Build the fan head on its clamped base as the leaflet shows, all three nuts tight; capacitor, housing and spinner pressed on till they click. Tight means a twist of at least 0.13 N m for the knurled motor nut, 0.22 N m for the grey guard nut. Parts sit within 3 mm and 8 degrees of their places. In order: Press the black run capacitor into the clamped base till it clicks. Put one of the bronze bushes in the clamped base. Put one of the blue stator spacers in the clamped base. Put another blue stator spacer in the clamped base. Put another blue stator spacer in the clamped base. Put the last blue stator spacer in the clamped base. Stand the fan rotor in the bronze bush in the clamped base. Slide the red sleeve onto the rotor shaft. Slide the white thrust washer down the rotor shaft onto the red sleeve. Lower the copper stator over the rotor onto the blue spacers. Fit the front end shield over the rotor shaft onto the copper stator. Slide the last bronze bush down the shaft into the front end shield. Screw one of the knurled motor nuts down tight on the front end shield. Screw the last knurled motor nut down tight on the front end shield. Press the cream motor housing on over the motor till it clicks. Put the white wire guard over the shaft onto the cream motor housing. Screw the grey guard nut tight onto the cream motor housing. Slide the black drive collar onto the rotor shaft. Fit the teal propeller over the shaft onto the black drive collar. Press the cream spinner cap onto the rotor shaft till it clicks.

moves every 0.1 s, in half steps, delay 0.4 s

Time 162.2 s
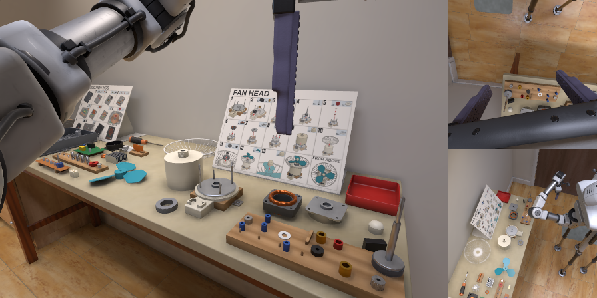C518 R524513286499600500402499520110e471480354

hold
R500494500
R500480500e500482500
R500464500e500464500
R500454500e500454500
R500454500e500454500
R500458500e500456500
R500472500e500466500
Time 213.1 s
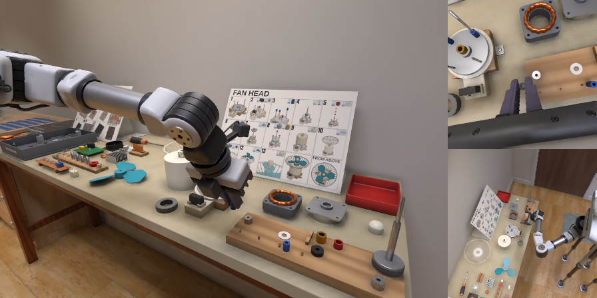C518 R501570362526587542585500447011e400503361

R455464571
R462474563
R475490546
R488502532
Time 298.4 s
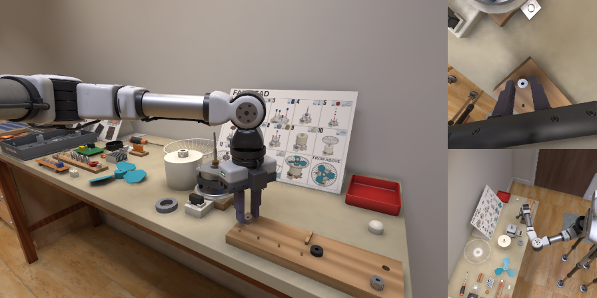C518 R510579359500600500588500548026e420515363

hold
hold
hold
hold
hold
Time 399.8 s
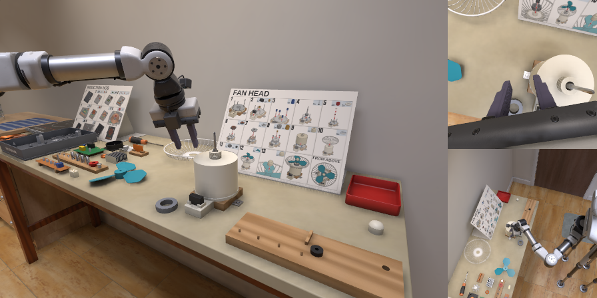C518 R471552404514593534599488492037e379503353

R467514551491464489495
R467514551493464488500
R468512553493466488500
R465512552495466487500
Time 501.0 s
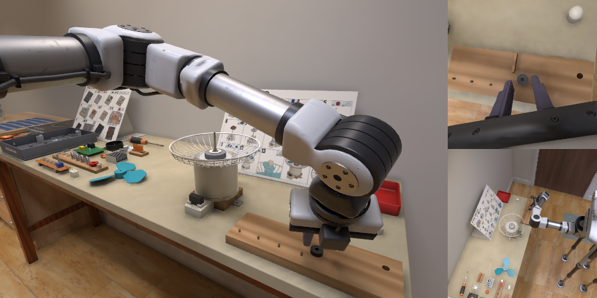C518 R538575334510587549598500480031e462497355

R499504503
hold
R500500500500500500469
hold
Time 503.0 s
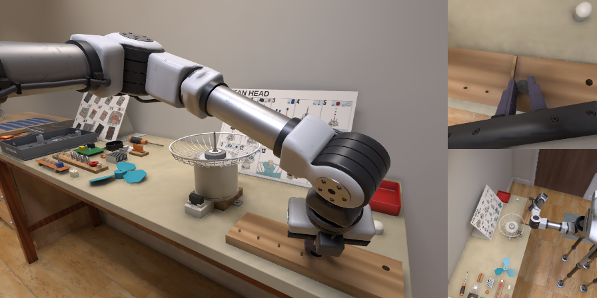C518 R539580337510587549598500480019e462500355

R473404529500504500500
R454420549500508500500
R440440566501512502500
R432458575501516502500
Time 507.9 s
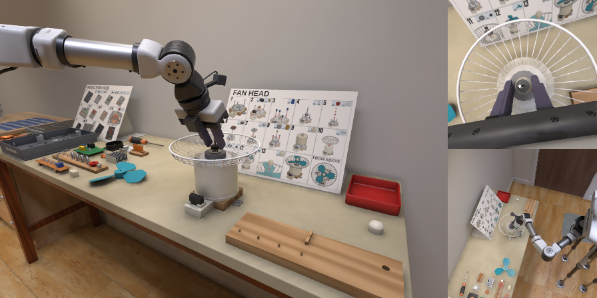C518 R492550396526587543585500447030e388489356

R476434481500498500503
R448446497
R419472516500496500505
R406500532
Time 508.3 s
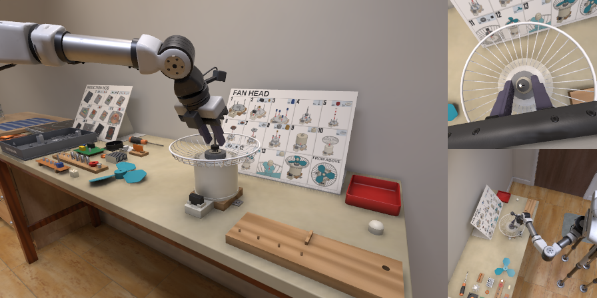C518 R492546395526587543585500447030e388487356

R404520542500496500500
R405530544500494500500
R405530544500494500505
R405530544498494501500
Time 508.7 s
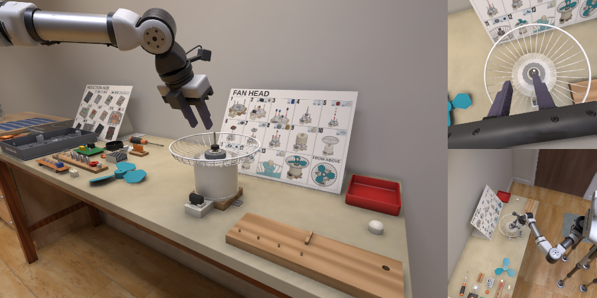C518 R481536395526586543586500449035e378482350

R406530546
R406530546500496500500
R405530544500494500505
R405528544501494502500
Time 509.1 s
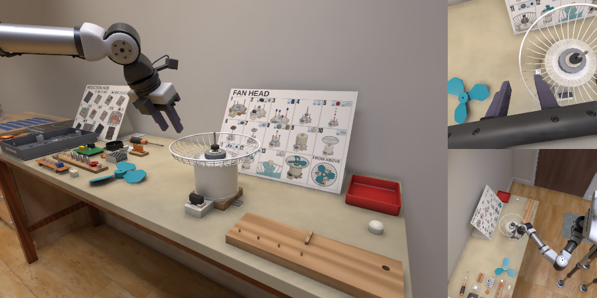C518 R461541403524586544588500452040e364487341

R407530543501494502500
R405530544
R408532545500496500505
R417540540500494500500
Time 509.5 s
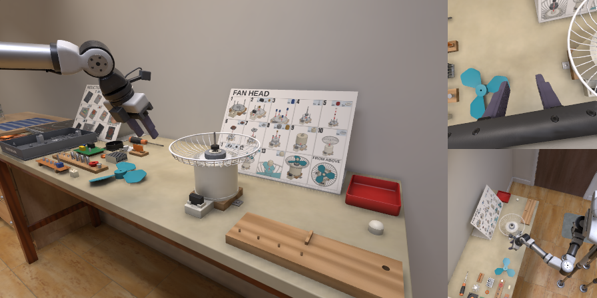C518 R441547413523587544589499455045e355493333

R430550535500494500500
R449558528
R468562520
R485564513
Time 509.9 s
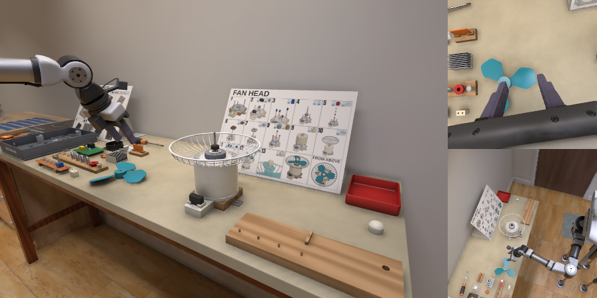C518 R421554422521587545591500458050e350498328

R493564508
R498552505
R501538502
R501518502
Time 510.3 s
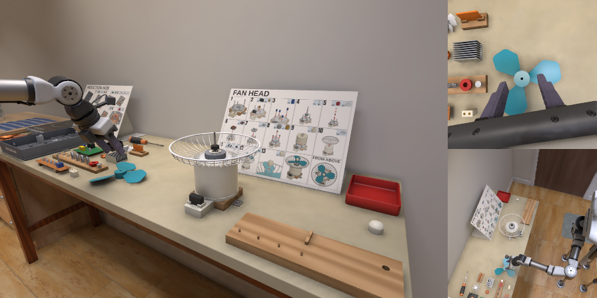C518 R409565429520587545592500460050e349505327

hold
R500500500
hold
R501502502
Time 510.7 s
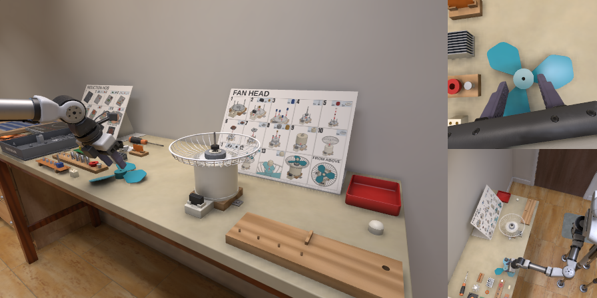C518 R409577430520587546592500460050e350511328

R503510505
R508518509
R507520512
R507518512500498500500
R504510507
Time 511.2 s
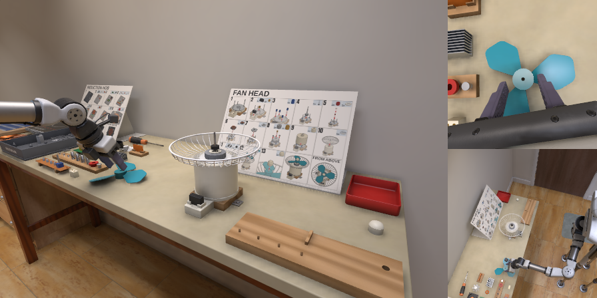C518 R409578430520587546592500460050e351512328

R502504503
hold
R500500500500500500460
R500500500500500500460
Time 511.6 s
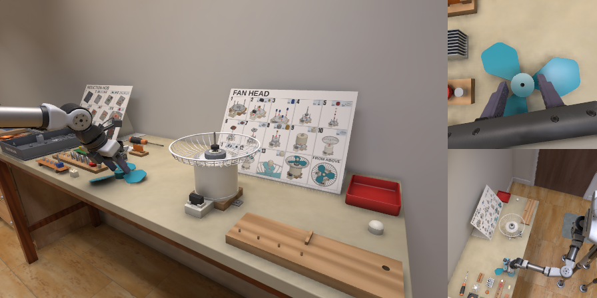C518 R410582433520587546592500461050e353514330

R500500500500500500460
hold
R500500500500500500460
R500500500500500500490
R500500500500500500490
R500500500500500500490
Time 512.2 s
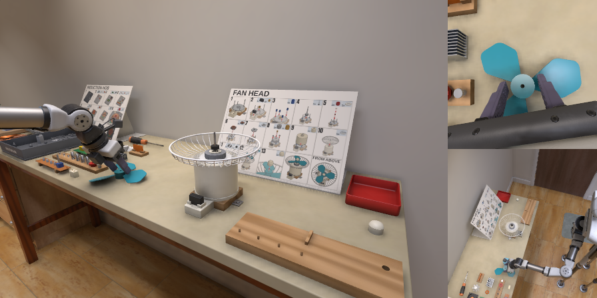C518 R410582433520587546592500461046e353514330

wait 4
R500484500
R500464500
R500438500
R500418500
R503404498
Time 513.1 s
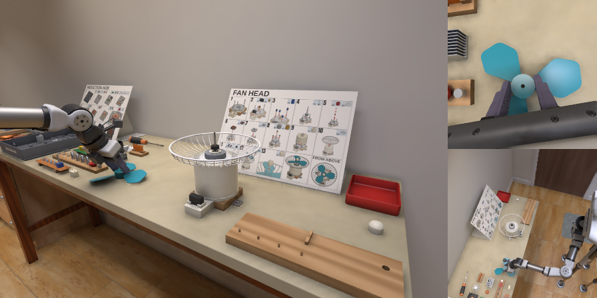C518 R410582433520587546592500461039e353514330

R510398494
R530402483500502500500
R551414472
R572436460500504500500
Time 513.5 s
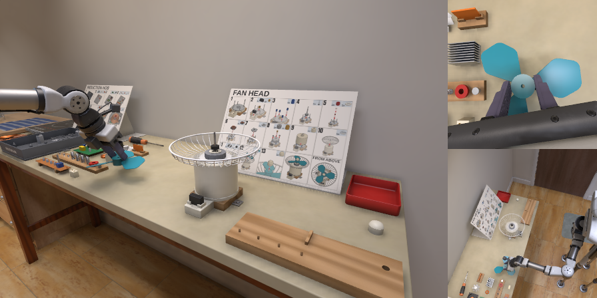C518 R410567433520587546592500461039e352508330

R583454451500506500500
R590466447500506500500
R592470448500506500500
R592472448499506498500
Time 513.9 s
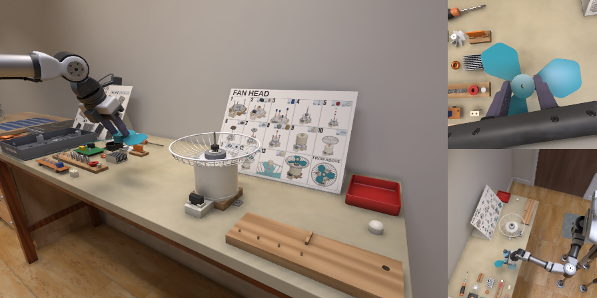C518 R418548428520587546592500460039e352497330

R591472446499506498500
R591470446500506500500
R592470448500506500500
R591470446500506500500
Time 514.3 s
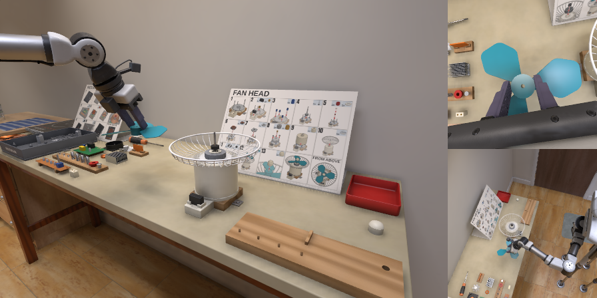C518 R437541417522587545590500456039e355490332

R591470446500506500500
R591472446500506500500
R591476449499506498500
R584490457499506498500
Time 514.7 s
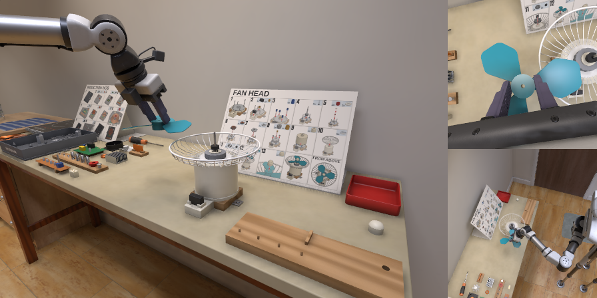C518 R457535406524587544588500452039e362484338

R568506466
R545520482500502500500
R522524494
R507518501
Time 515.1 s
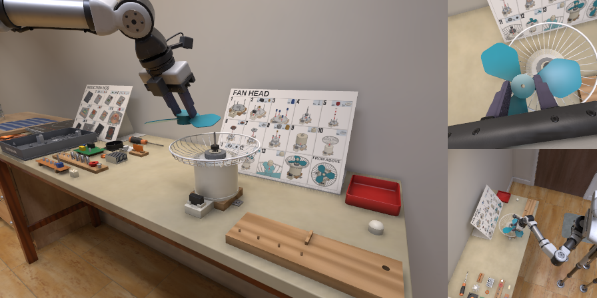C518 R476529395526587543586500449039e373478345

hold
hold
hold
R509500504
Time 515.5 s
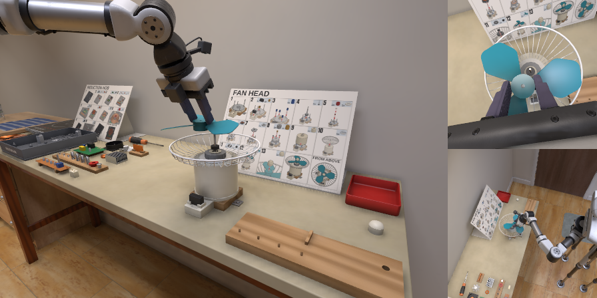C518 R484533392526587542585500448039e381478350

R519502510
R526502513
R527502515
R524500514
R520502512
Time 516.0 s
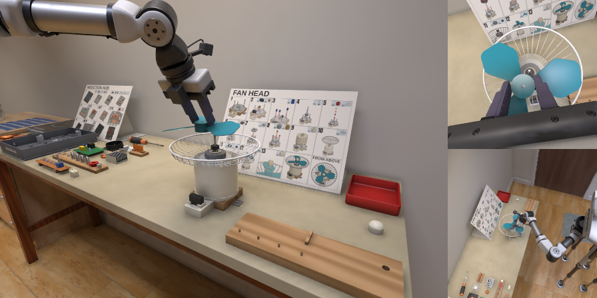C518 R486533392526587542585500447039e381478350

R510506506
R504508503
R500510500
R500512500
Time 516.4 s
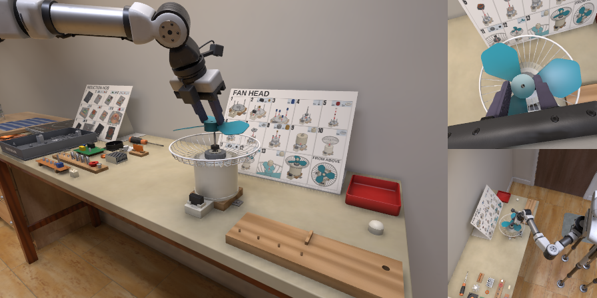C518 R491534395526587542585500448039e387479353

R500512500
R500510500
R499506498
hold
